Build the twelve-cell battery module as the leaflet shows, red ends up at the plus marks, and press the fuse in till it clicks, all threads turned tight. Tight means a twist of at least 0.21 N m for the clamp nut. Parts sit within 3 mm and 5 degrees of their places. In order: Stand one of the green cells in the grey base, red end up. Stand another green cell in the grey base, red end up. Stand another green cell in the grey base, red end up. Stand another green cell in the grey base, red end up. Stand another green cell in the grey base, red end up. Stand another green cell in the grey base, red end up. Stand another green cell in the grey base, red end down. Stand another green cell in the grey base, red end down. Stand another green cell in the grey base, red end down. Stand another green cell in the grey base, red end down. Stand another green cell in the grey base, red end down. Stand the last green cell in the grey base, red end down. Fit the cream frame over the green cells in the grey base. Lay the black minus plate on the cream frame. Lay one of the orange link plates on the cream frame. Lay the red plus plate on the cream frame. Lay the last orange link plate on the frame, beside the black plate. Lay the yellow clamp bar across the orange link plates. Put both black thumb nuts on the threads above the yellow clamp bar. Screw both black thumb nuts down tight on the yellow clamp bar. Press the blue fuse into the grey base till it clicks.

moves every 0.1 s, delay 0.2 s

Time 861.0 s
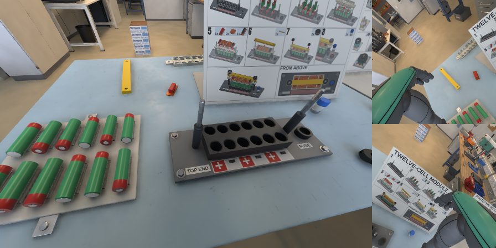C548 R576470305500600500491501600096t515488623i521606624m504606625r487607622l472604602e613491248 L462467295500600500508500400096t515512623i521394624m504394625r487393622l472396602e408476240 E495525

hold
B495500498
B483499494
B467499488
L502496492 B455499483
B448499481
B448499481
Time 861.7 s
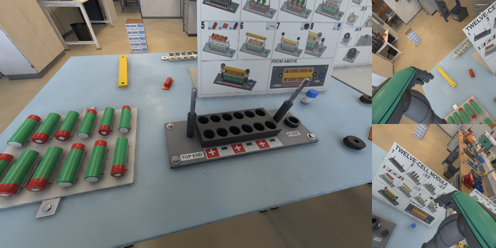C548 R576470305501600499491501600096t515488623i521606624m504606625r487607622l472604602e612491250 L462468295500600499508499400096t515512623i521394624m504394625r487393622l472396602e408476241 E495525

B454499483
R499501503 B466499487
B482499493
R499501504
hold
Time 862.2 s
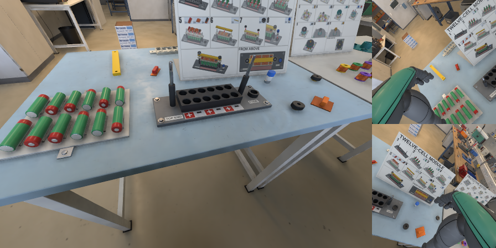C548 R576470305500600500491500600096t515488623i521606624m504606625r487607622l472604602e612492250 L462467295500600500508500400096t515512623i521394624m504394625r487393622l472396602e408476242 E495525

hold
hold
hold
hold
hold
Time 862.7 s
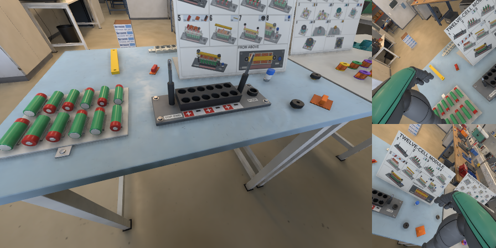C548 R576470305500600500491500600096t515488623i521606624m504606625r487607622l472604602e613491248 L462467295500600500508500400096t515512623i521394624m504394625r487393622l472396602e408476241 E495525

hold
hold
hold
E506490
R500500500 L500500500 E521466
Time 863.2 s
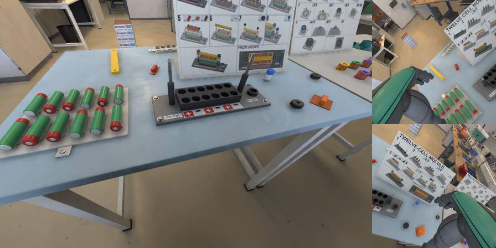C548 R576470305500600499491501600096t515488623i521606624m504606625r487607622l472604602e613491248 L462467295500600500508500400096t515512623i521394624m504394625r487393622l472396602e408476240 E495525

E539438
E549421
E546427
E530452
hold
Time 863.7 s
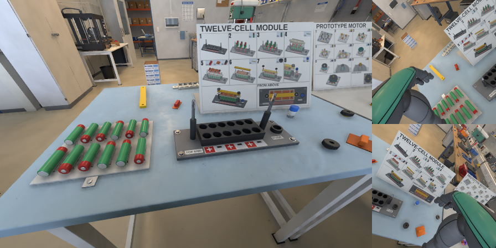C534 R587477291500600499505501600096t515488623i521606624m504606625r487607622l472604602e615498229 L473474297500600500494500400096t515512623i521394624m504394625r487393622l472396602e412482250 E504511

hold
hold
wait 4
Li499500500m500508500r500503501
Li497500500m500530494r500525500l501510505
Li495500500m501553474r501555484l504540505
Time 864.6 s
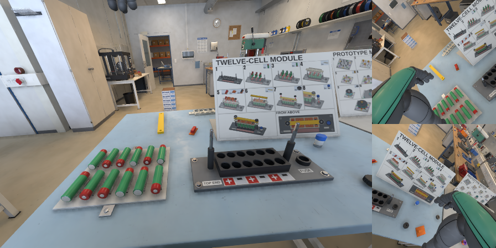C526 R592480284500600499512501599096t515488623i521606624m504606625r487607622l472604602e615501220 L478477298500600500487500401096t515512623i521394624m504394625r487393622l472396602e414486256 E509504

Li495500500m502551453r502559458l507562483
Lm502530457r502538446l506552457
Lr502513462l503524456
Ll500502475
Lr500500496l500499491
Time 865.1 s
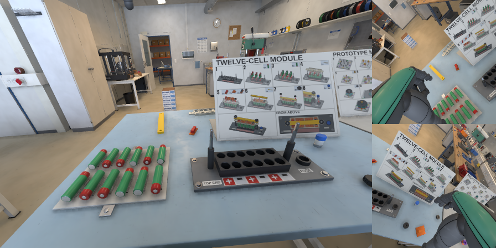C526 R592480284500600499512501599096t515488623i521606624m504606625r487607622l472604602e615501220 L478477298500600500487500401072t515512623i515395624m506455582r489459583l478458587e414486256 E509504

Lm500500499l500500496
Ll501500498
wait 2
Ll500500499
Ri499500500m500491500r500498500
Ri497500500m500470494r500475500l501490505
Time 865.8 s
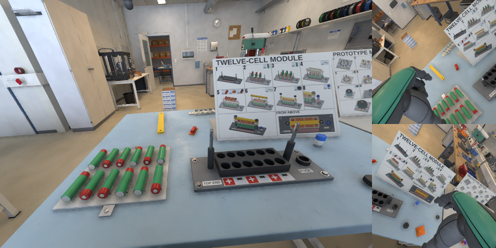C526 R592480284500600499512501599096t515488623i521606624m504606625r487607622l472604602e615501220 L478477298500600500487500401072t515512623i515395624m506456574r490460566l479461560e414486256 E509504

Ri495500500m501447474r501445484l504460505
Ri495500500m502449453r502441459l507438483
Rm502470457r502462446l506448457
Rr501487462l503476456
Rr501499484l500498473
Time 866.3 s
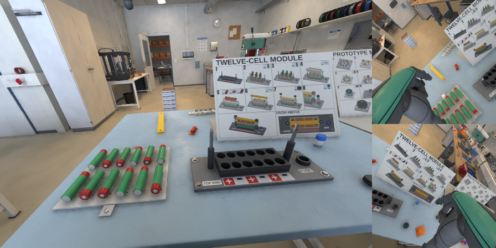C526 R592480284500600499512501599073t515488623i516605624m505547589r489545594l477550598e615501220 L478477298500600500487500401072t515512623i515395624m506456574r490460566l479461559e414486256 E509504

Rr501500496l500500493
Rl501500498
Rr500500499l501500498
Rl501500498
Rl500500499
hold
R498500501500500501500
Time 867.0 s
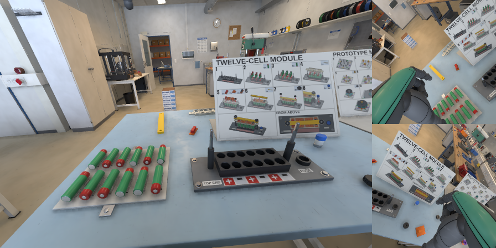C526 R592480284500600499512501599072t515488623i515605624m506543575r490540566l479539560e615501220 L478477298500600500487500401072t515512623i515395624m506456574r490460566l479461559e414486256 E509504

R495502503501499503500
R491503505501498505500
R487504507501497508500
R482506509501496510500e502503499
R477507510502495513500e503504499
R473506509502495517500e504507500
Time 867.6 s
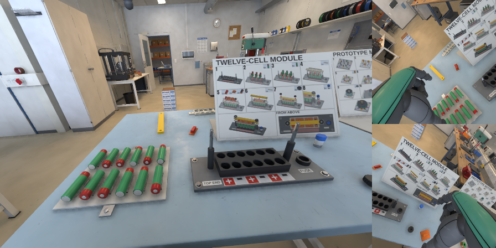C526 R588481286493600500509500600072t515488623i515605624m506543575r490540566l479539560e616502221 L478477298500600500487500401072t515512623i515395624m506456574r490460566l479461559e414486256 E509504

R469505509500495520500e505510499
R466505508499495524500e505509500
R462502506497495527500e506512499
R460499503495496531500e506512500
R459495501492496534500e506512499
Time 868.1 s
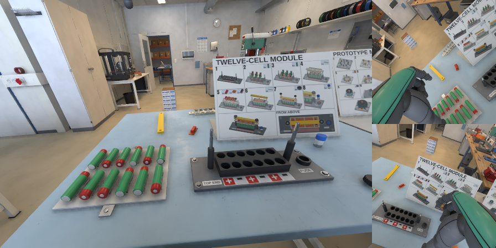C527 R571484291461592499500501600072t515488623i515605624m506543575r490540566l479539560e618506221 L478477298500600500487500401072t515512623i515395624m506456574r490460566l479461559e414486256 E509504

R461490498488497538500e506513498
R465484497484498541500e506514498
R471478498481499544500e507516497
R479473500476499546500e507517497
R489470504471500548500e506515496
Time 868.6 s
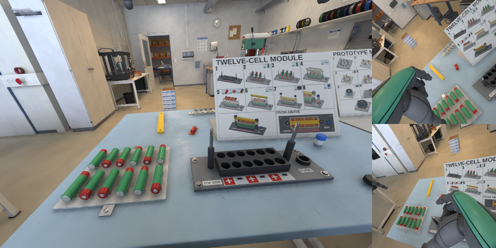C527 R548479290415549482489517598072t515488623i515605624m506543575r490540566l479539560e621512220 L478477298500600500487500401072t515512623i515395624m506456574r490460566l479461559e414486256 E509504

R500470511466501550500e506515494
R512473521461501551500e506517495
R524480530458501552500e506517493
R529490534455499551500e505515493
R514492524454492548500
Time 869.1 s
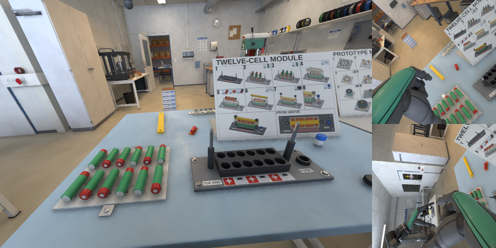C527 R544460295413454484460548578072t515488623i515605624m506543575r490540566l479539560e624520218 L478477298500600500487500401072t515512623i515395624m506456574r490460566l479461559e414486256 E509504

R492493512454484544500
R478499507454479540500
R475509508452478537500
R472520509449479535500
R469531507448480531500
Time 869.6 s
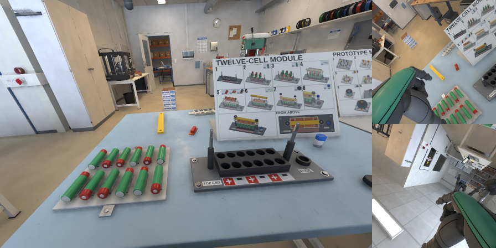C526 R549454309472413541410538521072t515488623i515605624m506543575r490540566l479539560e625525219 L478477298500600500487500401072t515512623i515395624m506456574r490460566l479461559e414486256 E509504

R465541504447481527500
R462548497447482523500e496505512
R458554487446482519500e496505513
R466551487449488514500e495505515
R489536506459501506500e493498517
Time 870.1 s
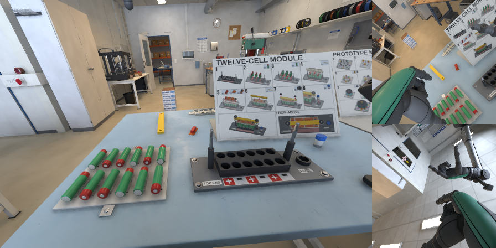C526 R531475313481475595406478476072t515488623i515605624m506543575r490540566l479539560e623527226 L478477298500600500487500401072t515512623i515395624m506456574r490460566l479461559e414486256 E509504

R510524525468510500500e490496521
R520518530472514498500e490495520
R522518525473515498500e489496520
R521516519475515498500e488494519
R519517513476514499500e489496517
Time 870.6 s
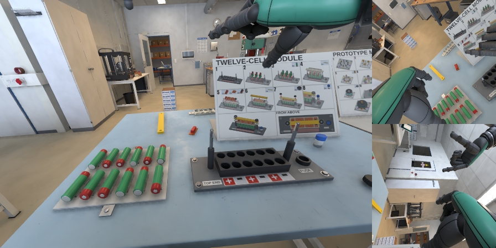C526 R527497318484544588410456505072t515488623i515605624m506543575r490540566l479539560e619527235 L478477298500600500487500401072t515512623i515395624m506456574r490460566l479461559e414486256 E509504

R518516509477513499500e489496516
R517515505479513499500e489497515
R515512502480512498500e489496514
R513511499481511498500e490496512
R512510497483510498500e490498512
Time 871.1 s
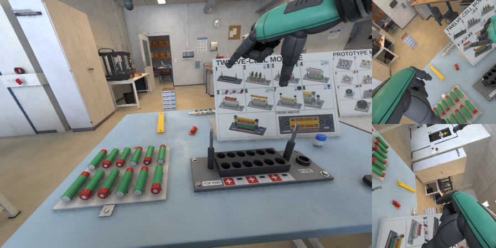C526 R538508324504579562416470544072t515488623i515605624m506543575r490540566l479539560e613525244 L478477298500600500487500401072t515512623i515395624m506456574r490460566l479461559e414486256 E509504

R510508496485509498500e491498510
R508507495487508499500e492496508
R507505495489506499500e494497506
R506505495490505498500e494498506
R505503496492504498500e495499505
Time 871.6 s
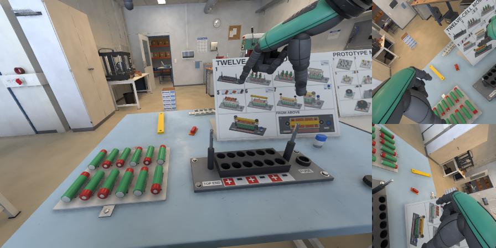C526 R544514321515593533425489565072t515488623i515605624m506543575r490540566l479539560e608523250 L478477298500600500487500401072t515512623i515395624m506456574r490460566l479461559e414486256 E509504

R503502496495503499500e496499504
R502501497497502500500
R501500499498501500500
hold
hold
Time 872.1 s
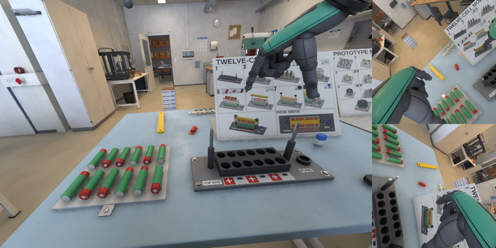C527 R547516319519596519429500571072t515488623i515605624m506543575r490540566l479539560e606522252 L478477298500600500487500401072t515512623i515395624m506456574r490460566l479461559e414485256 E509504

hold
R500499499
hold
hold
R500499499
hold
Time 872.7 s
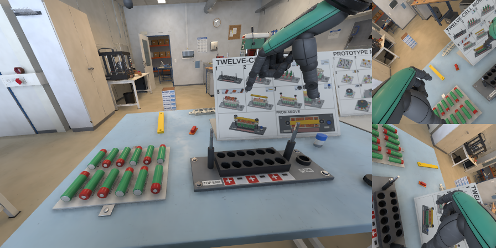C527 R547516318519596519429500571072t515488623i515605624m506543575r490540566l479539560e606522252 L478477298500600500487500401072t515512623i515395624m506456574r490460566l479461559e414486256 E509504

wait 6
Rt500505502i500489502 L500490500501504501500t500495502i500511502
Rt500511502i500483502 L501479501502508502500t500489502i500517502
Rt500511501i500484501 L502471501503513504500t500489501i500516501
Rt500512500i500489500 L502467500503516505500t500488500i500511500
Rt500510500i500489500 L502471501503517505500t500490500i500511500
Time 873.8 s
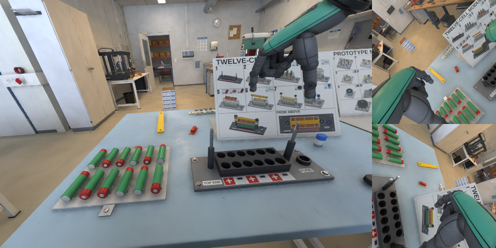C527 R547516318519596519429500571057t515495625i515592626m506543575r490540566l479539560e606522252 L478471299498600502479501402058t515505625i515408626m506456574r490460566l479461559e416484256 E509504

Rt500511500i500488500 L502480502504517504500t500489500i500512500
Rt500511500i500489500 L501491502504517504500t500489500i500511500
Rt500510500i500489500 L500501502504518505500t500490500i500512500e494503502
Rt500510500i500494500 L501513502504518505500t500490500i500506500
Rt500509500i500496500 L501522501503517505500t500491500i500506500
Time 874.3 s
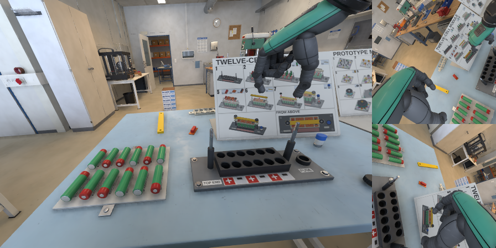C527 R547516318519596519429500571032t515512625i515575626m506543575r490540566l479539560e606522252 L479460300490599510449503414032t515488625i515425626m506456574r490460566l479461559e424480255 E509504

Rt500499500i500497500 L501528502503517505500t500490500i500504500
Rt500508498i501488497m500500498r500500499l500501498 L501531502503518504500t500497499i500506499
Rt500502500i500499500m500500499r499500500l500500499 L501533502503518504500t501485496i502518495m500500498r500499498l500500498
Rt500506499i500497499r499500500 L500534501503517504500t500497500i499500500m500500501r500499500l501500500e479522507
Rt501514497i501490497m500500498r500501498l500500498 L500538501503517505500t500492498i501506498m500500499r500500499l501500500e478523505
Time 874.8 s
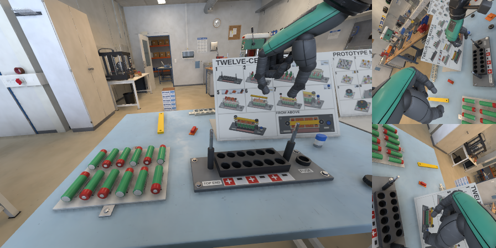C526 R547516318519596519429500571017t515522624i516563624m506543574r490540566l479539559e606522252 L479474301486597520423502436015t515476624i515435625m506456574r490460566l479461559e415489260 E509504

Rt500501500i500503500m500500501r501500500l500500501 L501543502503517505500t499504502i499491502m500500501r500500501l500500501e478526505
Ri499507501 L501548502503516504500e477529504
Rt499494502l501500501 L500552502502515503500e477531502
L500553501502512503500t500501500e479528499
L500553501502510503500
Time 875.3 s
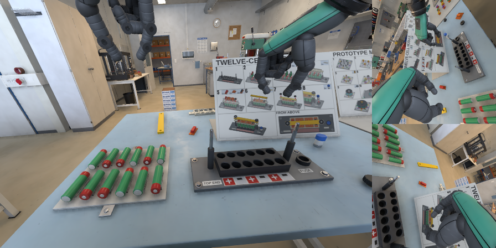C526 R547516318519596519429500571014t515526624i515567625m506543574r490540566l478539560e606522252 L480498303485594531407498463012t515472624i516436625m506456574r490459566l478461559e403503263 E509504

L500552501501509502500
L499553501501509502500
L500553501501509502500
L500553501501509502500e486521492
L500551501501508502500e487518490
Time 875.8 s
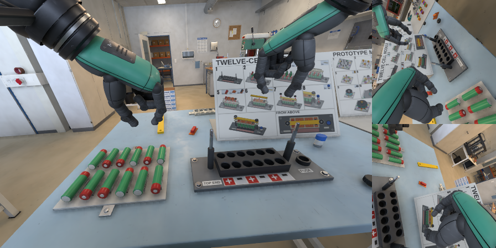C526 R547516318519596519429500571016t515525625i515569625m506543574r491540566l479539559e606522252 L480527304487592537402494481012t515473624i515434625m506456574r490459566l478461559e392518262 E509504

L499548500502508502500
L499539500501506502500
L500527500
L500513500500501500500
hold
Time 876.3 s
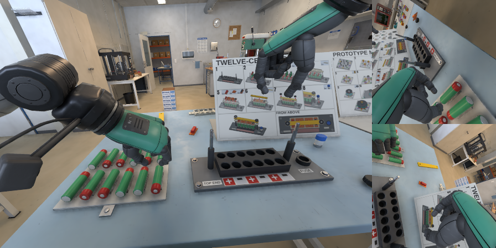C526 R547516318519596519429500571016t515525625i515569625m506543574r491540566l479539559e606522252 L480552305489591540401490494012t515473624i515434625m506456574r490459566l478461559e386528258 E509504

R500499499 L500499500
hold
L501501500
L502505500
L504509500501500499500
L503510500
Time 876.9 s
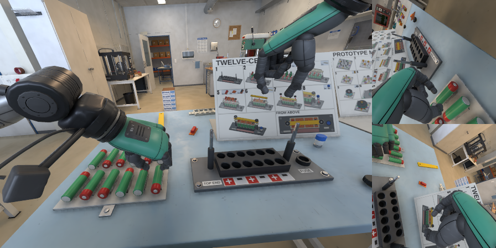C526 R547516318519596519429500571016t515525625i515569625m506543574r491540566l479539559e606522252 L480554305489591540401490495012t515473624i515434625m506456574r490459566l478461559e386530257 E509504

L501510500
L500510500
L500509499
L500505500
L500501500
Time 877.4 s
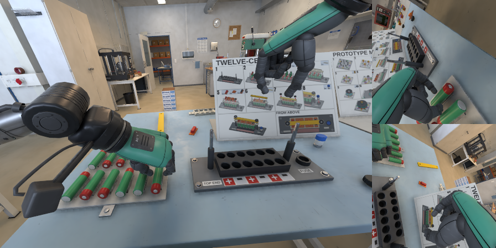C526 R547516318519596519429500571016t515525625i515569625m506543574r491540566l479539559e606522252 L481560305490591541401491495012t515473624i515434625m506456574r490459566l478461559e385531257 E509504

hold
Lt500497500i500501500
Lt500495500i500503500
Lt500499500
Li500504500
Lt500501500i500504500
Li500504500
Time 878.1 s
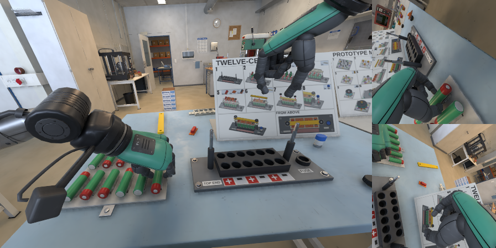C526 R547516318519596519429500571016t515525625i515569625m506543574r491540566l479539559e606522252 L481561305490591541400492495010t515472625i515436625m506456574r490459566l478461559e385532257 E509504

Li500505500
L499501500i501505500
Lt501493498i501506498
Lt502481495i503515494m500500497r500500497l501500498
Lt503472490i505524489
Lt503471489i505526488m500500497r500500497l501499497
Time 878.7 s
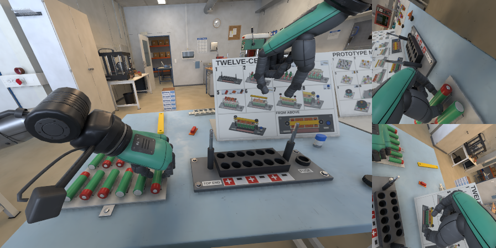C526 R547516318519596519429500571016t515525625i515569625m506543574r491540566l479539559e606522252 L481560305490590541400492495010t515473625i515440626m506456574r490459566l478461559e385532257 E509504

Li505526488m500500497r500500497
Lm500500497l501500498
Lm500500497r500500497l500500498
Lm500500497l500500498
Lm500500497r500499497l500500498
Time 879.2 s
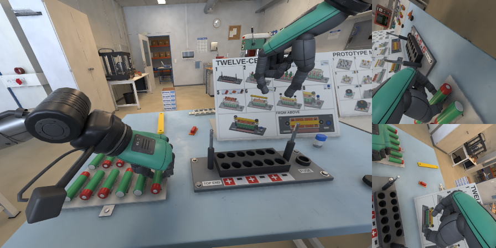C526 R547516318519596519429500571016t515525625i515569625m506543574r491540566l479539559e606522252 L481561305490590541400492495007t515470624i516441625m507456569r490460561l479460555e385532257 E509504

R499500499 L500499500
R493500497503498499500 L500488500499499500500m500500497r500499497l500499498
R486501494506494498500 L501476501497499500500t502476491i504524489m500500497
R479501490508491498500 L503471503491498499500t501484495i502516494r500499498l500499498e511488512
R474502487510489498500 L505473505485498499500t501486496i501514495m500499498l500499499e515486516
R472503487511487497500 L506476507482498499500t502483495i501517493r500499499l500499499
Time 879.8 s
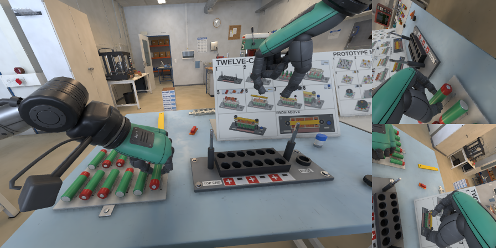C527 R544516317520595524427498568016t515525625i515569625m506543574r491540566l479539559e606523252 L481556305490591539401492494007t515470624i517440625m507456564r490459557l478459552e386530258 E509504

R471503487511487497500 L507479507481497498500t503480494i503519493r499499499
R470503486512487497500 L507481507481497498500t504477492i504522491
R470503486512486497500 L506482507481497499500t504474491i505524490
R471503487511486497500 L506482507481497499500t504472489i505527487
R471503487511487497500 L507482507482497498500i505526488
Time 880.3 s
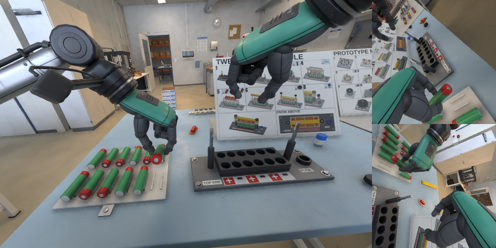C527 R529517311516587547413491548016t515525625i515569625m506543574r491540566l479539559e606526252 L484543307492599508401493492008t515470624i516441625m507455562r490457556l478458551e396524267 E509504

R471503487511487498500 L507483507482497498500
R471503487512487498500 L506484506483497499500e520492511
R471503487512487497500 L504487505486498499500
R471503486512486497500 L503490503490499499500
R471504487511486497500
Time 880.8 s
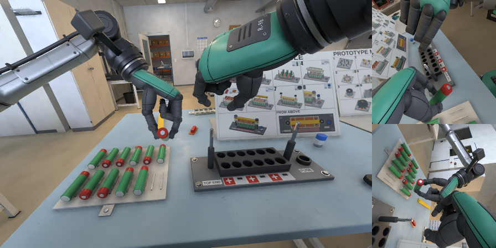C527 R513519305506573568403488523016t515525625i515569625m506543574r491540566l479539559e604528255 L488534310495596473401492489007t515470624i516441625m507455562r489457556l478458551e407522275 E509504

R472503488511487497500
R472503488511487497500 L500499500
R474504489511488498500
R481507497508492499500e496504504
R488510504504495499500
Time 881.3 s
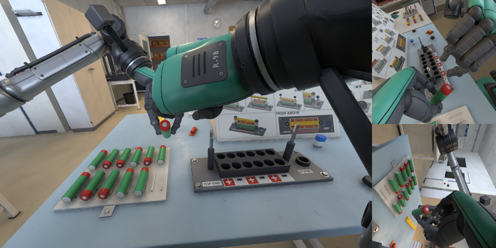C526 R496520298491557582400492495016t515525625i515569625m506543574r491540566l479539559e600531259 L489532311497593464401492489007t515470624i516441625m507455562r489457556l478458551e410522277 E509504

R495507504
R499502501
hold
hold
R497502504502500500500
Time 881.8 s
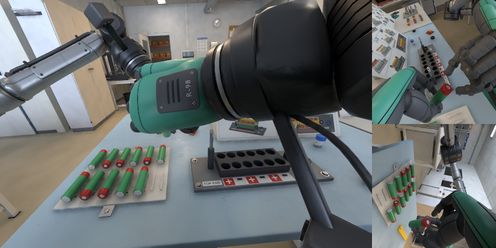C526 R490523298485551585401494486016t515525625i515569625m506543574r491540566l479539559e598533260 L489532311497593464401492489007t515470624i516441625m507455562r489457556l478458551e410521277 E509504

R495503507503501499500
R496504508
R498505507
R499506506
R499505505
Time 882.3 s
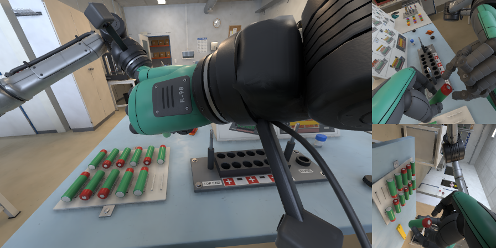C526 R489524301486549586401495487016t515525625i515569625m506543574r491540566l479539559e597533261 L489532311497593464401492489007t515470624i516441625m507455562r489457556l478458551e410521277 E509504

R499503503
hold
hold
Rt500504500i500499501
Rt500507500i500497501
Ri500496500
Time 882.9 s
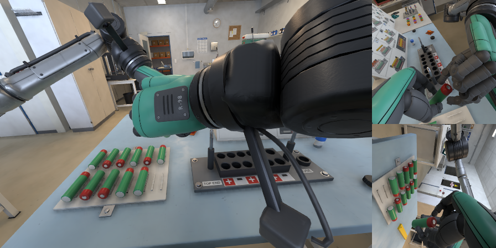C526 R488527303486549586401495487016t515525625i515569625m506543574r491540566l479539559e596535262 L489532311497593464401492489007t515470624i516441625m507455562r489457556l478458551e410521277 E509504

Rt500505500i500493500
Rt500500499i500493500
Rt500499500i500494500
Rt501506498i501495498
Rt501515496i501491496m500500497r499501498l500501498
